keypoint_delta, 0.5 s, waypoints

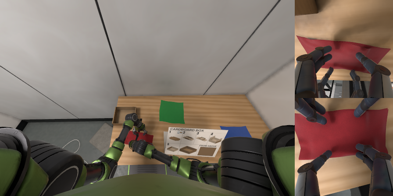R -86 936 150, 8 97 21, 98 -5 -17, 60, tips 0 -39 146, 12 38 147, -12 38 147. L -71 936 238, -8 97 -21, 98 4 -17, 59, tips 0 39 145, 12 -38 147, -12 -37 146. Base. Camera 971, 0 83 56, 100 0 0

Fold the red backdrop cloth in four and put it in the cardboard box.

R500515502497501503506500499t500500500i500501500m500501500 L501516501503500498495500502t500500500i500499500m500500500 B500500500
